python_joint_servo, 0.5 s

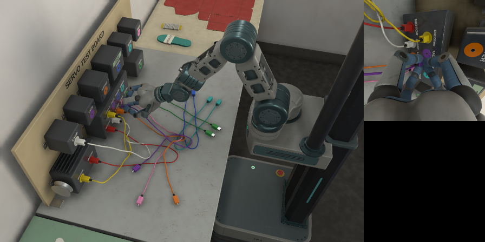R joints -70 71 24 127 0 -30 45, 648 140 948, 85 -2 -53, 35 -72 60, 7, tips 0 -18 156, 8 0 152, 0 8 152, -20 0 158. Torso joints 585. Base. Camera 223 992 1932, 15 -63 -76, -97 -24 1
arm.servo_j([-1.214, 1.247, 0.425, 2.222, -0.007, -0.521, 0.782])
arm.gripper.move(0.007)
arm.move_thumb(0.000, -0.018, 0.156)
arm.move_index(0.008, 0.000, 0.152)
arm.move_middle(0.000, 0.008, 0.152)
arm.move_ring(-0.020, 0.000, 0.158)
torso.move(0.585)
base.move(0.000, 0.000, 0.000)

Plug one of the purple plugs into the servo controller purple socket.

arm.servo_j([-1.184, 1.209, 0.488, 2.157, -0.002, -0.520, 0.788])
arm.gripper.move(0.000)
arm.move_thumb(0.000, 0.016, 0.133)
arm.move_index(-0.027, 0.000, 0.120)
arm.move_middle(0.000, -0.027, 0.120)
arm.move_ring(0.030, 0.000, 0.115)
